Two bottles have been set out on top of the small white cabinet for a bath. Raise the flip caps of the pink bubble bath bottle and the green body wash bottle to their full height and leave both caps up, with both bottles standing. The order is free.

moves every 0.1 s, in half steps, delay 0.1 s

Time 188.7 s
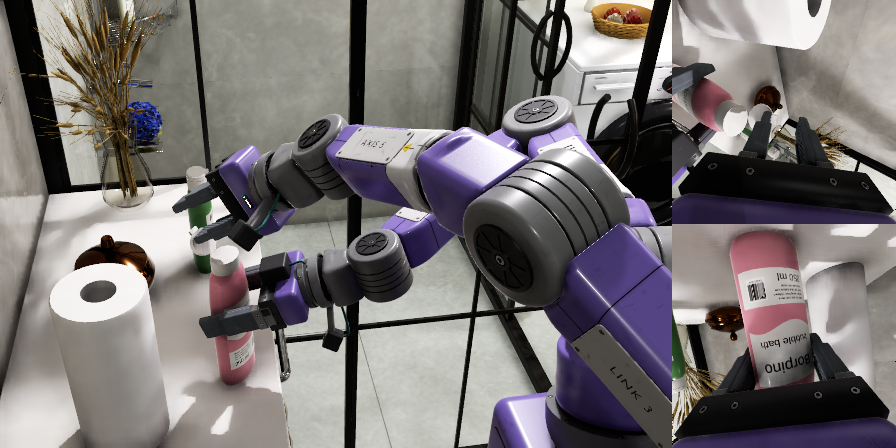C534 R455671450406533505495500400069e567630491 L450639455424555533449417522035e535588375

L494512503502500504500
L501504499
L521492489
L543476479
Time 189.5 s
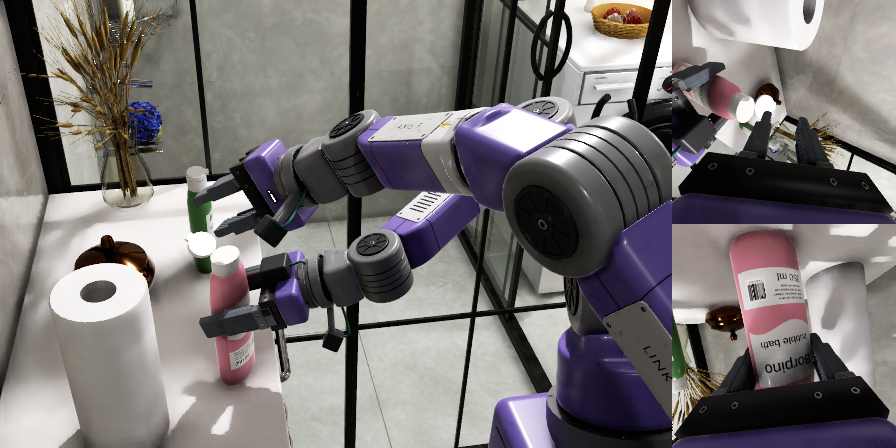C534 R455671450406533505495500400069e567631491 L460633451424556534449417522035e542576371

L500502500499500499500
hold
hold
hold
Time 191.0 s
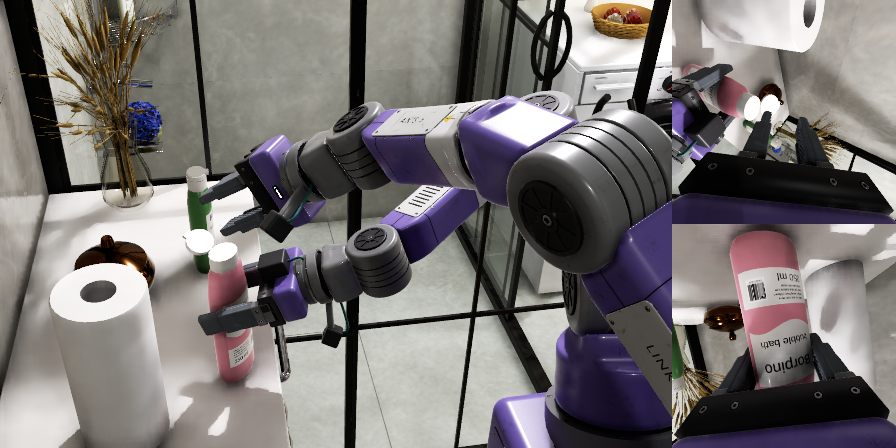C534 R454668450406534501499500400069e569625491 L462633450425557533447418523035e543575369

R481490515501468501500 L526496489498498496500
R482496516501468501500 L525496490498500496500
R484498515499468501500 L525498490498500496500
R482498514499468501500 L526496489498500496500
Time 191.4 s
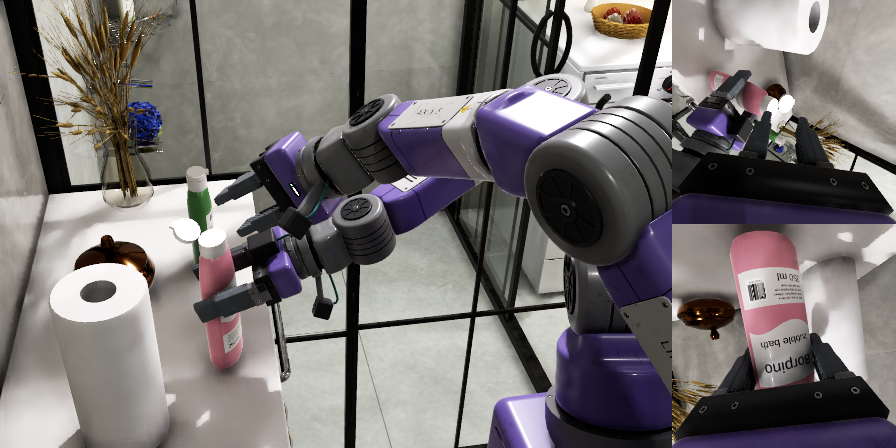C534 R450667453408533479522500402069e570622491 L467632448427560532445420523035e545571367

R484498512501468501500 L526496489497500497500
R485502513501468501500 L525494487497498497500
R488506513500474500500 L525496487498498496500
R492510509499480501500 L525496490498500496500
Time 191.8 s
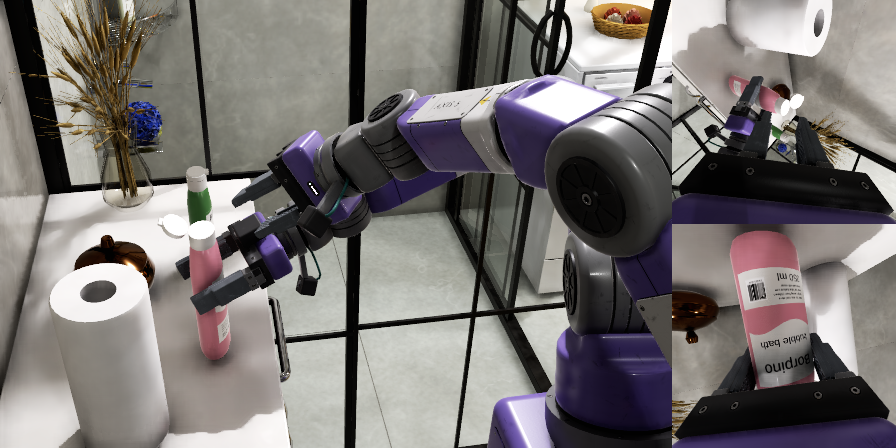C534 R447667456415533458544500410069e566624491 L473631445428562530443422524035e548568365

R496514504 L521496492498500496500
R499518501500496500525 L515498492
R500512500 L507498495
R500504500
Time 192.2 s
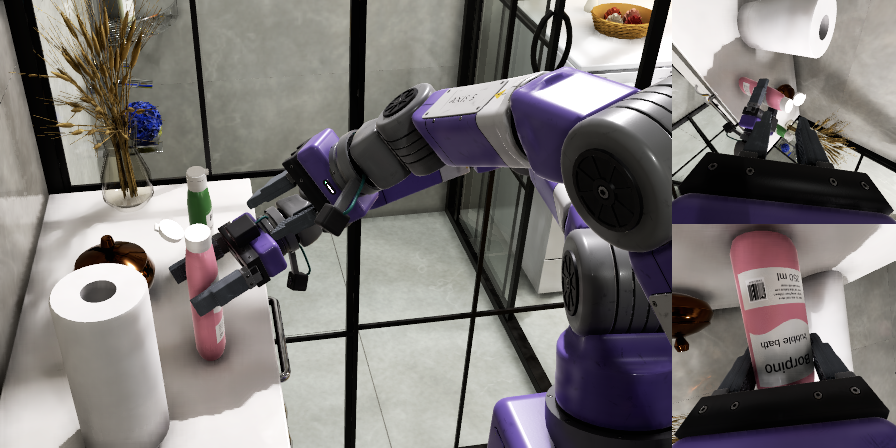C534 R446670457418532452550500414069e565628491 L476630443429564530441423525035e549566363

hold
hold
hold
hold
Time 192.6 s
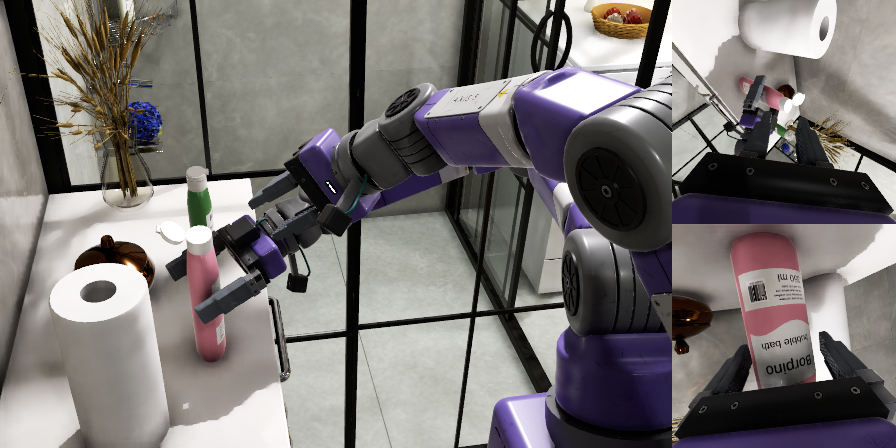C534 R446671457418532452550500414094e565628491 L476630443429564530441423525035e549566363

hold
hold
R523498513 L501508499500498500500
R548494527 L503514494500494500500
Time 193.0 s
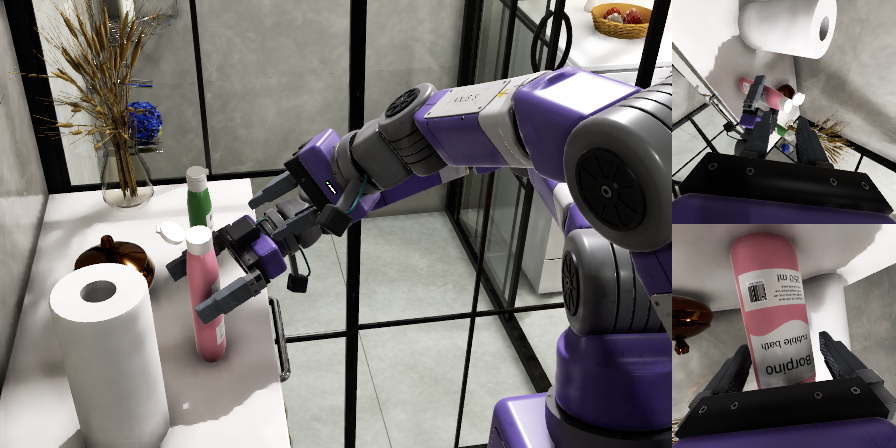C534 R447671458418532452550500414094e566627491 L476631443429564530441423524035e549566363

R572490543e571484499 L507520490500492500500
R582490553e578480495 L508524488500490500500
R573496569e565490494 L506528487500490500500e503506511
R552502582500500500500 L504530487499490499500e502502513
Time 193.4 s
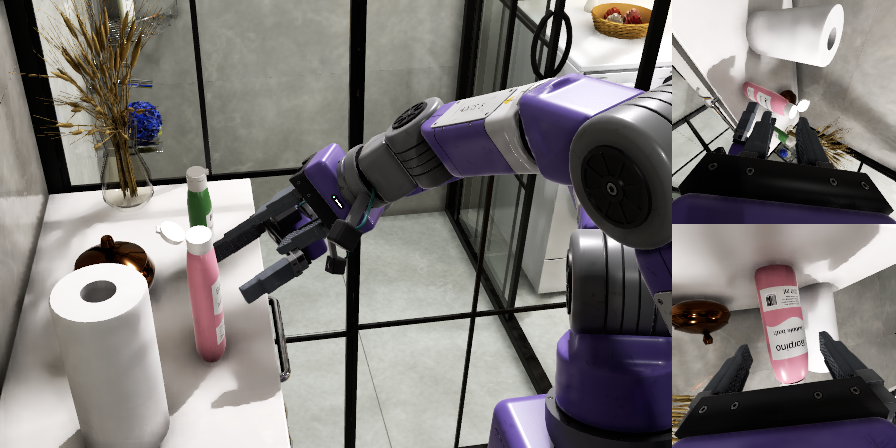C534 R463669470418532453550500413094e581625490 L478636441427564524439423521035e551567365

R525506598 L502524489500490500500
R505516605 L505532488500490500500
R491516605501500499500 L505528488500490500500
R482516603501502499500 L505526488500490500500
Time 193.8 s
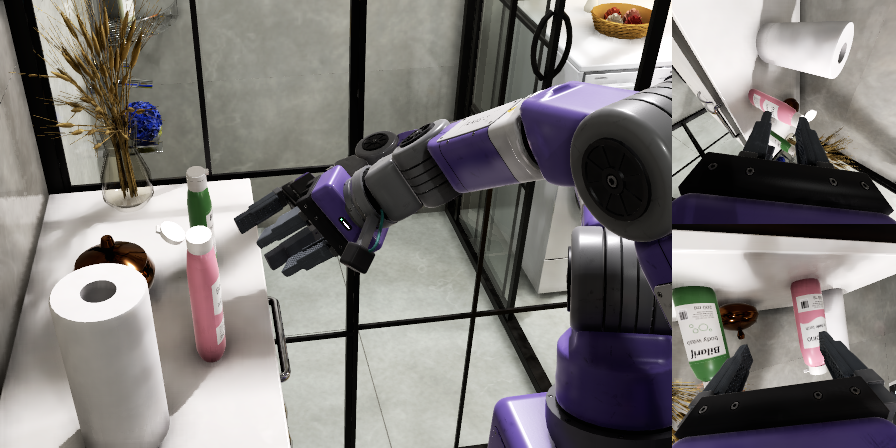C534 R466671491418533453550500413094e579628491 L479642438426564519438423516035e552568368

R478516602 L506526487500490500500
R479518600501502499500 L506528487500490500500
R482514589 L504524490500490500500
R485512570 L502518491500492500500
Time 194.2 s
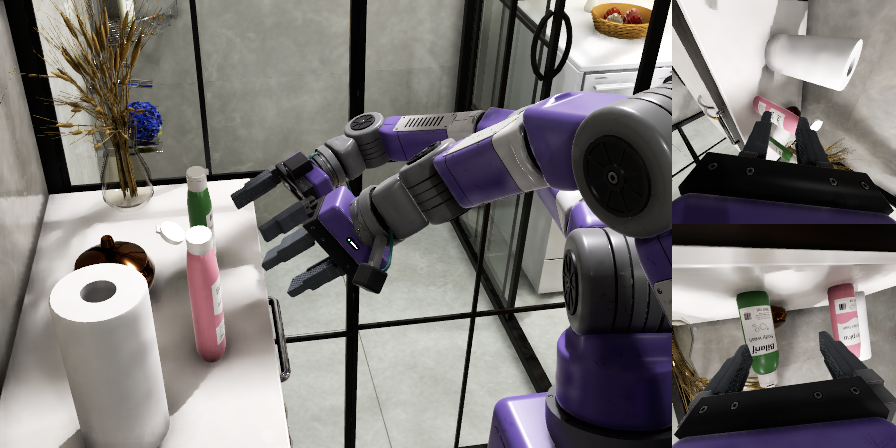C534 R462675512418534454549500413094e563634490 L480648436424564514437423511035e553569371

R490508547 L503512494
R494504527 L501508496499498499500
R496502513499502499500
hold
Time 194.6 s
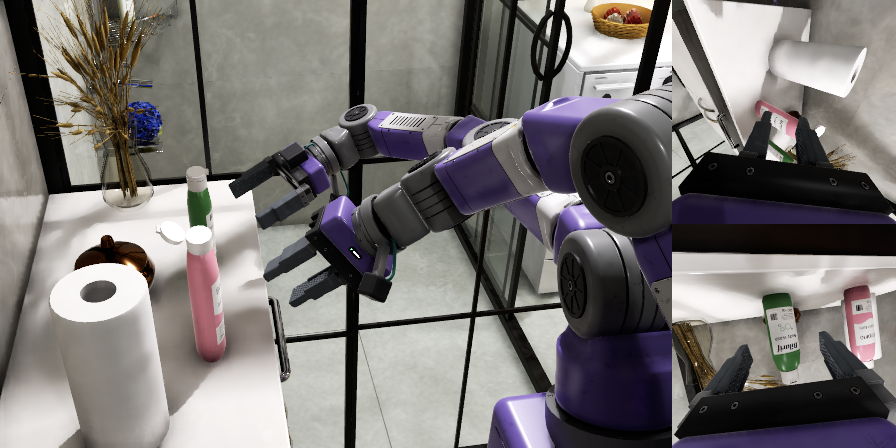C534 R460676519418534454549500413094e553638489 L480649435425565512436424510035e553570372

R499500501500502500500
hold
hold
hold
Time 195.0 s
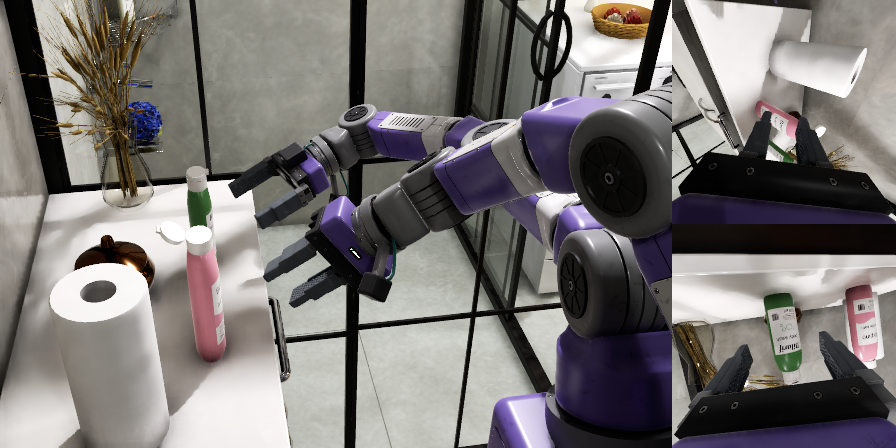C534 R460676519418534454548500412094e554638489 L480649435425565512436424510035e553570372

hold
R482502490
R462504479
R445506469500498500500
R439506466 L500500500
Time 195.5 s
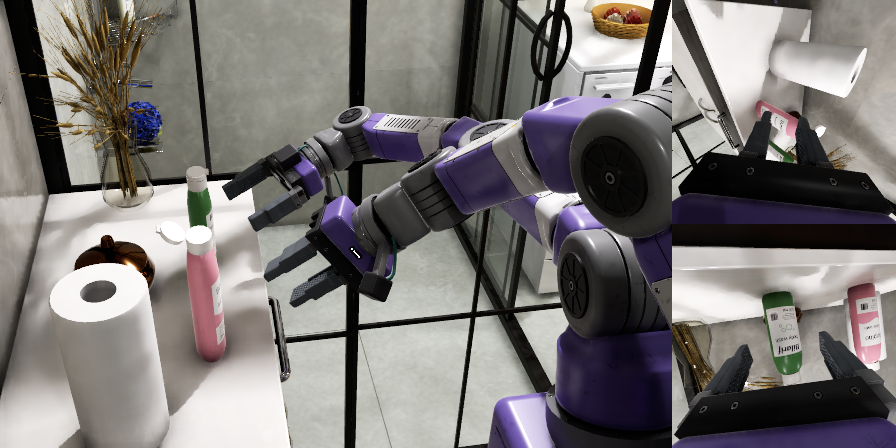C534 R455676516418534454548500413094e549638488 L480649435424565512436424510035e553570372

R436506466500498500500
R438506468500498500460
R448506471500498500460
R464506481501500499460
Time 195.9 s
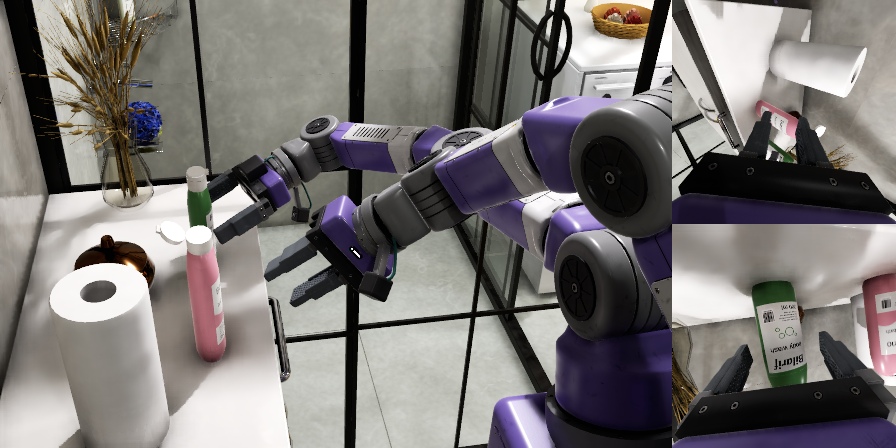C534 R442678509419534453550500414093e539640484 L480649435425565512436424510035e553570372

R482502490501500499460
R494500497500500500460
R500500500500500500460
R500500500500500500490
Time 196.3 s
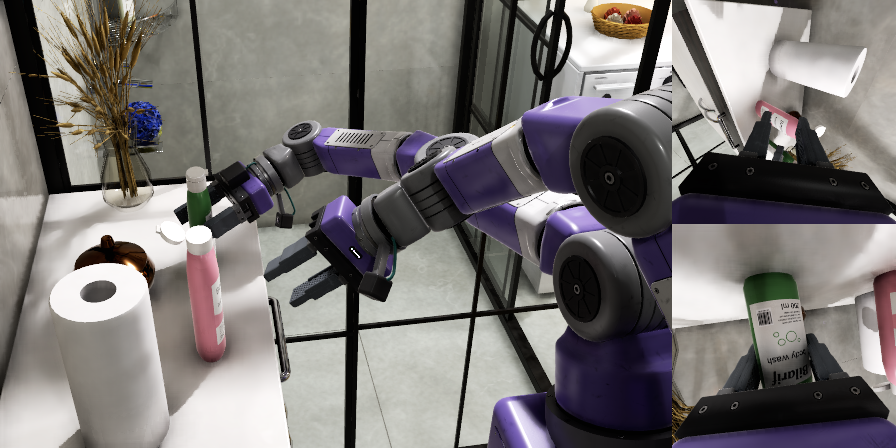C534 R438678507419534453550500414061e537640483 L480649435424565512436424510035e553570372

R500500500500500500490
R500500500500500500490
hold
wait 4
R504484496
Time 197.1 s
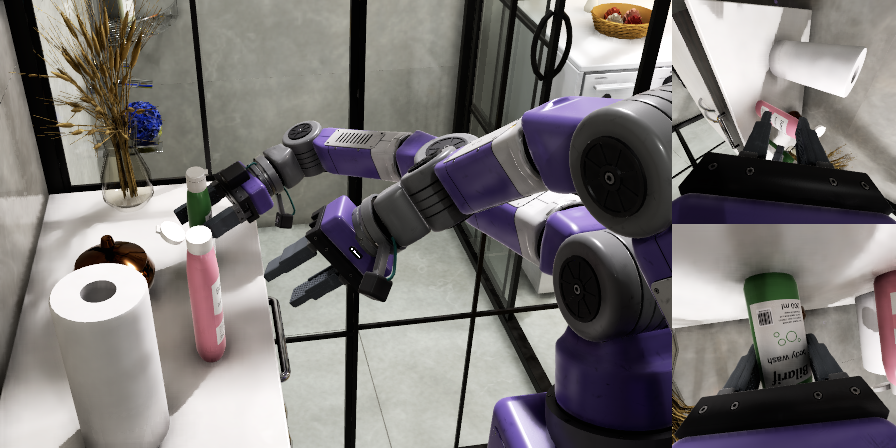C534 R438678507419534453550500414060e537640483 L480649435425565512436424510035e553570372

R511472488500502500500
R526474475499504501500
R539486460499506501500
R544492454500506500500
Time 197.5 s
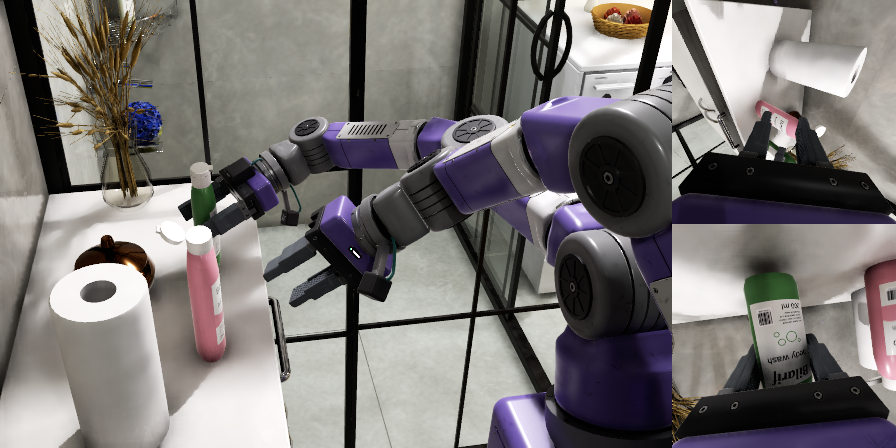C534 R443674502417534455548500412060e552634489 L480649435425565512436424510035e553570372

R551494444500508500500
R560496430500508500500e608480509
R566498422500510500500e602484503
R561496418499510501500e591484498
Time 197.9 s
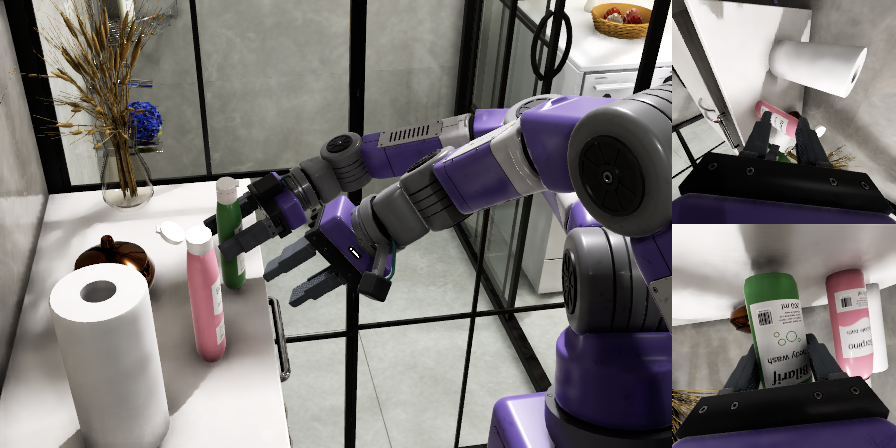C534 R455674488414535462541500409060e573629491 L480649435425565512436424510035e553570372

R552498412499510501500
R545500409500510500500
R535500405500510500500
R526498402500510500500
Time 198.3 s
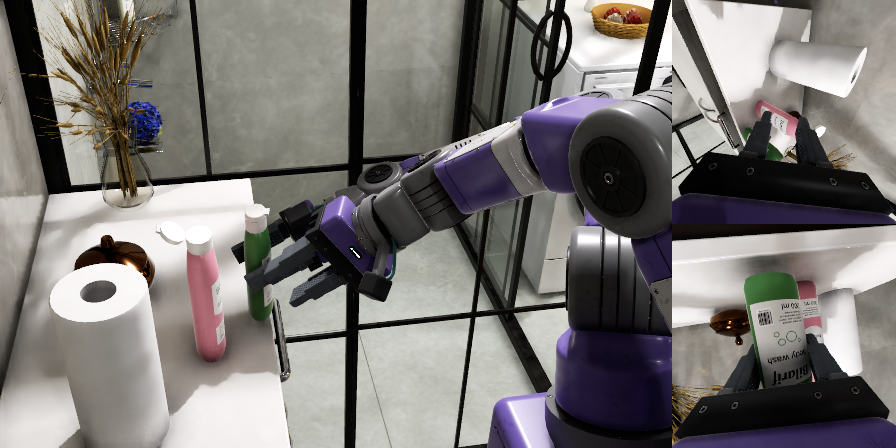C534 R465674470411534469533500406060e587627489 L480649435425565512436424510035e553570372

R515498400500510500500
R504500401500512500500
R489500401499512499500 L497502500
R477500406499510499500e438530509 L494504500
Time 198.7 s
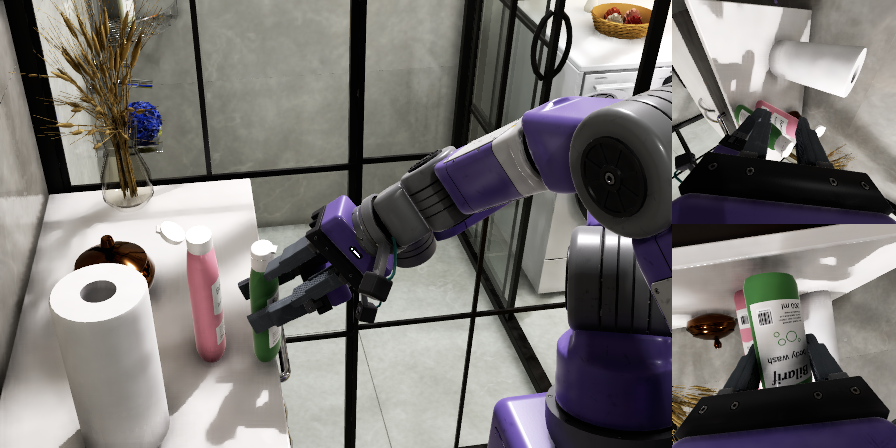C534 R466674448409534477524500403060e584628490 L480649435425565512436424510035e553570372

R472506424500508500500e437540507 L486506501
R475516445500506500500e444542503 L479510502
R484522470e463532499 L478512504
R495524487e489528498 L479514505
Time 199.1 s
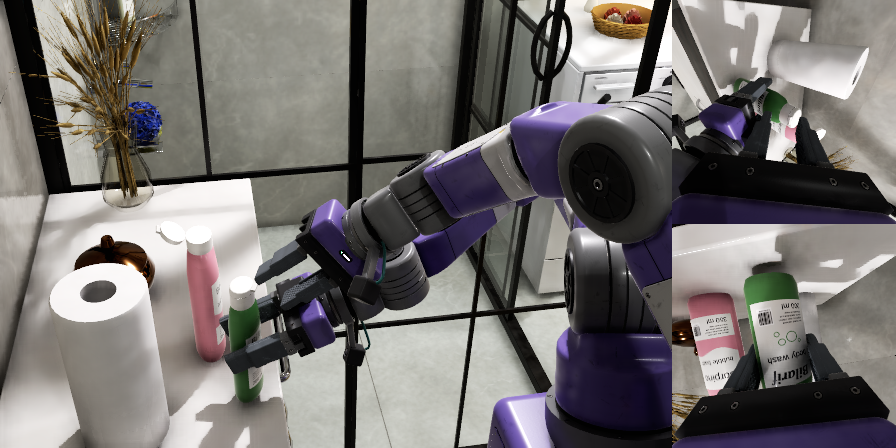C534 R461677436408534481520500402060e573637491 L476651435425565512436424510035e551572373

R501516499e500518497 L486510504
Re500508497 L493502502
L497500500
hold
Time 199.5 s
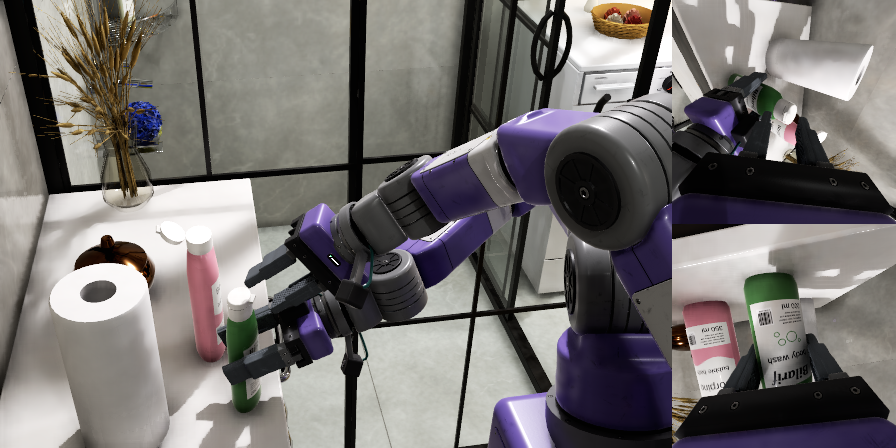C534 R461678435408534481520500402060e573639490 L474652436425565512436424510035e549574374

hold
hold
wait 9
L486508501
L473514503500502500500
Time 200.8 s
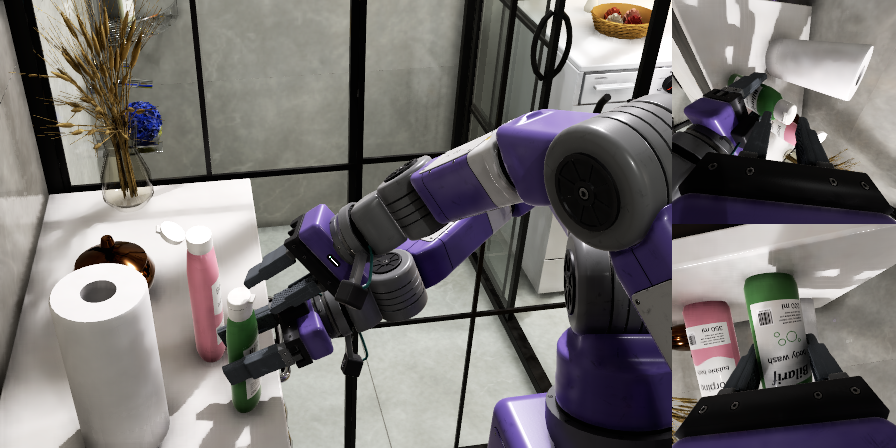C534 R461678435408534481520500402060e573639490 L473653436424564512436424510035e549575374

L468514503
L470506503501502501500
L482500502
L490492502
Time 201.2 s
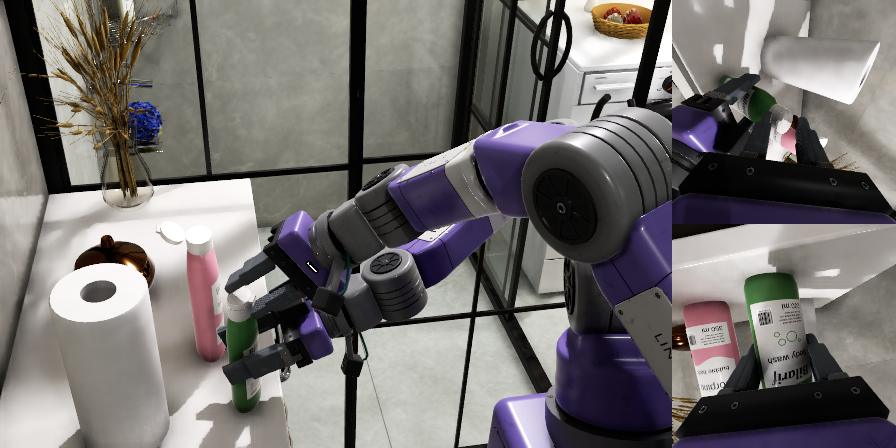C534 R461678435408534481520500402060e572639490 L468655436424564513437423511036e546577375

R500504500 L494488500500500500500
L497484500
L496482502
L493482502
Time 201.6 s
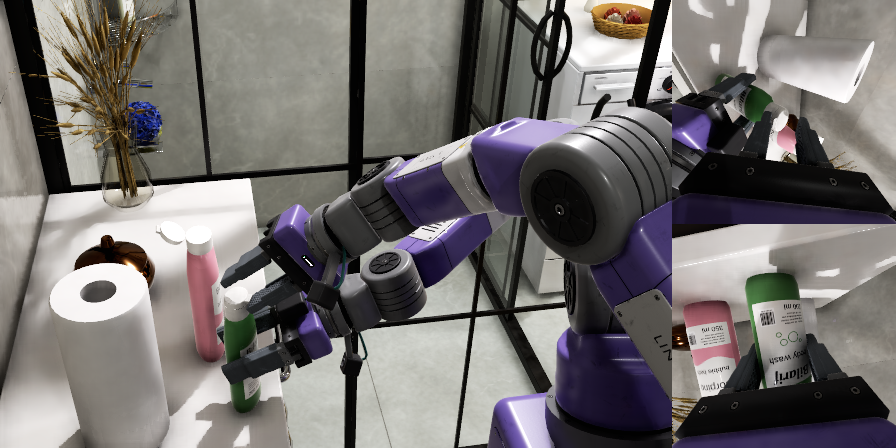C534 R461678436408534481520500402059e572639490 L467652437425565513436424511036e545577374

L487482502
L482480502
L476484503502500504500
L470488503500500508500
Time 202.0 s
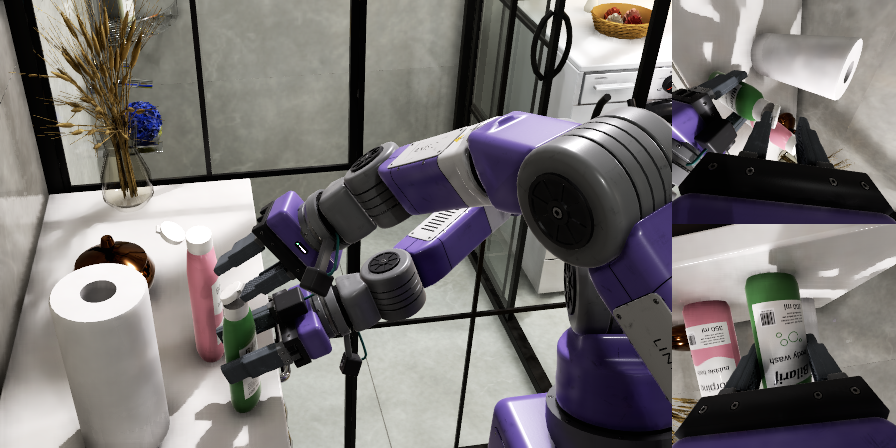C534 R460678436408534481520500402059e572638490 L464647437424564514437423511035e544576372

L469498504501500511500
L469506504501500511500
L469510504502500510500
L473500506503500511500
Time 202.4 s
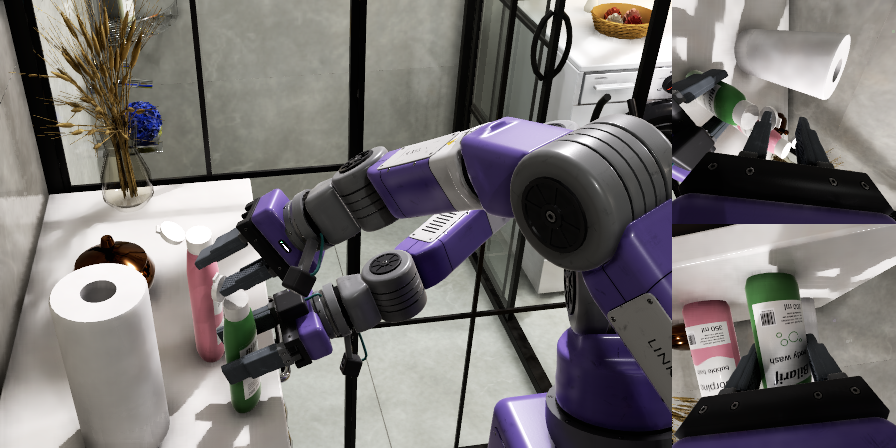C534 R461678435408534481520500402059e573639490 L458647438420558514443418510035e543579375

L480504504502500510500
L489510503502500507500
L496510502
L501502499
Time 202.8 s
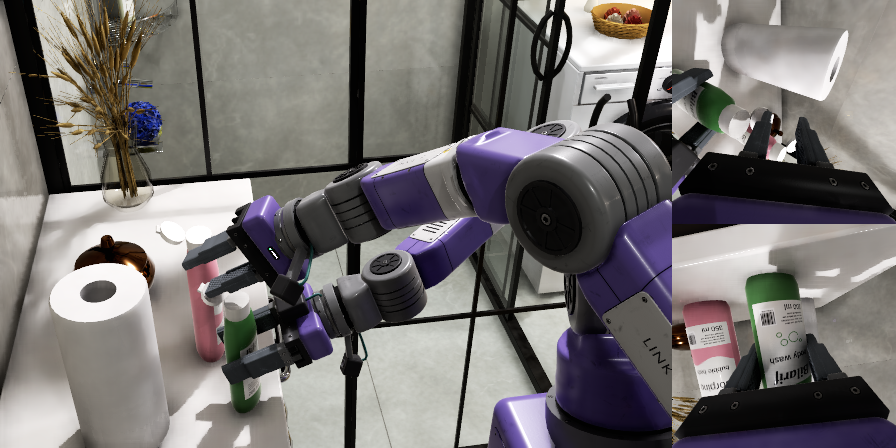C534 R461678435408534481520500402059e573639490 L455648439417553515448415509035e544582377

L521486495
L542470492
L551462492498500496500
L545468492497500492500
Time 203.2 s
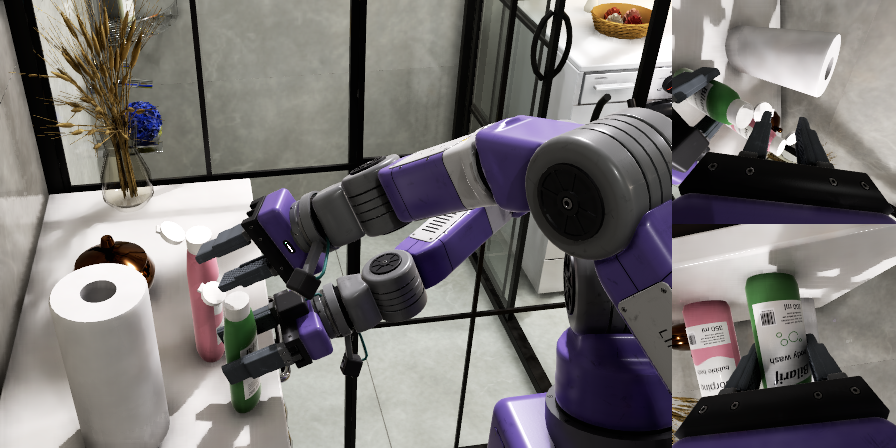C534 R461678435408534481520500402059e573639490 L463643437417554515447416509035e548575375

L524480495
L508494500
hold
hold
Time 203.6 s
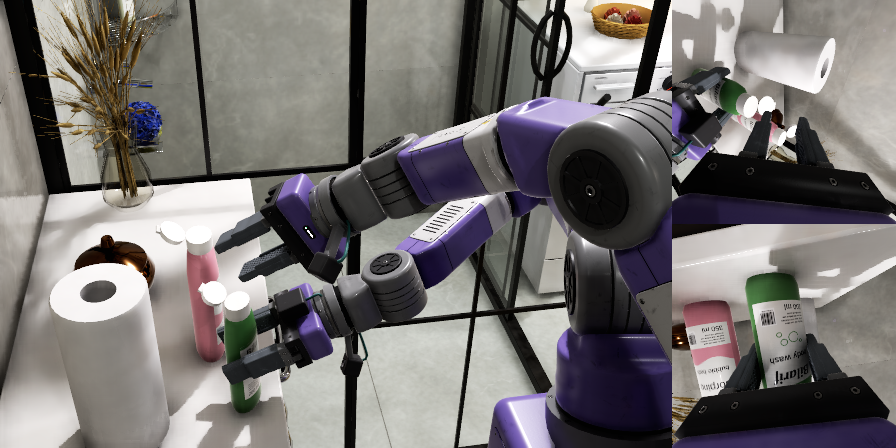C534 R461678435408534481520501402059e573639490 L466641437419556514445417510035e550573373

L499500499
hold
R503496503 L501498499
R507480507 L506494500500500497500
R521472527499498501500 L511488499
